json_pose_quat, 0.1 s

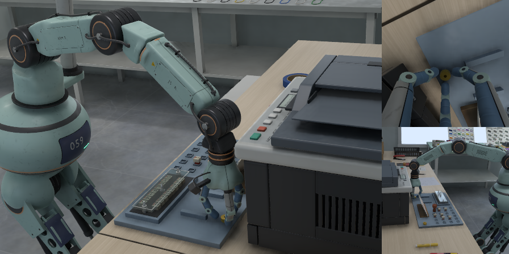R 621 -180 34, -1 1 -100, -62 78 1, 31, tips 0 -24 147, 20 12 147, -21 12 146. Base. Camera 1126 -1231 811, -44 80 -42, 89 44 -9
{"arm": {"position": [0.621, -0.180, 0.034], "rotation": [0.005, 0.331, -0.944, -0.005], "gripper": 0.031, "thumb": [0.000, -0.024, 0.147], "index": [0.020, 0.012, 0.147], "middle": [-0.021, 0.012, 0.146]}, "base": [0.000, 0.000, 0.000]}

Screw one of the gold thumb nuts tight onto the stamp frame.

{"arm": {"position": [0.621, -0.180, 0.029], "rotation": [0.005, 0.333, -0.943, -0.004], "gripper": 0.032}}
